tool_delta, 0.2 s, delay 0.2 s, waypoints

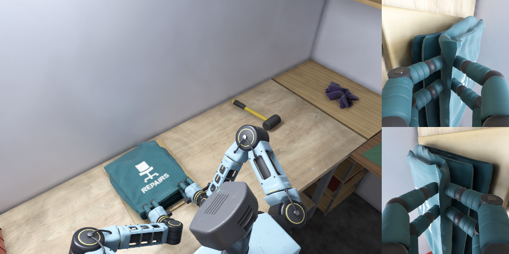R -86 1097 729, -52 47 71, 28 88 -38, 4, tips 18 -14 130, 19 6 127, -19 7 128, -19 -12 131. L -226 1099 623, -52 48 71, -29 -88 38, 4, tips 18 14 130, 19 -6 127, -19 -7 128, -19 11 130. Base. Camera 2049, -3 71 71, 100 5 0

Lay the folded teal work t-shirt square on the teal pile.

R500501498498500500531t500490501i500521505m500521504r500488500 L500499498501500500531t501511501i500478505m500479504r500514501 B500500500
